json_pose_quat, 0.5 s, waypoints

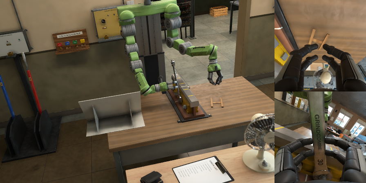R 568 84 175, -2 100 1, 89 1 46, 25, tips 18 -23 130, 18 18 129, -18 19 129, -18 -23 129. L 596 371 141, 34 0 -94, -1 100 0, 11, tips 18 14 147, 18 -14 147, -18 -14 146, -18 14 147. Base. Camera 2238 -388 1099, -87 8 -48, 16 98 -12
{"right": {"position": [0.568, 0.084, 0.175], "rotation": [0.377, -0.362, -0.604, -0.602], "gripper": 0.025, "thumb": [0.018, -0.023, 0.130], "index": [0.018, 0.018, 0.129], "middle": [-0.018, 0.019, 0.129], "ring": [-0.018, -0.023, 0.129]}, "left": {"position": [0.596, 0.371, 0.141], "rotation": [0.174, -0.005, 0.985, 0.001], "gripper": 0.011, "thumb": [0.018, 0.014, 0.147], "index": [0.018, -0.014, 0.147], "middle": [-0.018, -0.014, 0.146], "ring": [-0.018, 0.014, 0.147]}, "base": [0.000, 0.000, 0.000]}

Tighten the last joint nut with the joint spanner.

{"right": {"position": [0.600, 0.084, 0.189], "rotation": [0.452, -0.443, -0.549, -0.546], "gripper": 0.010, "thumb": [0.018, -0.009, 0.123], "index": [0.018, -0.001, 0.119], "middle": [-0.019, -0.003, 0.117], "ring": [-0.019, 0.001, 0.116]}, "left": {"position": [0.596, 0.372, 0.141], "ring": [-0.018, 0.013, 0.147]}}
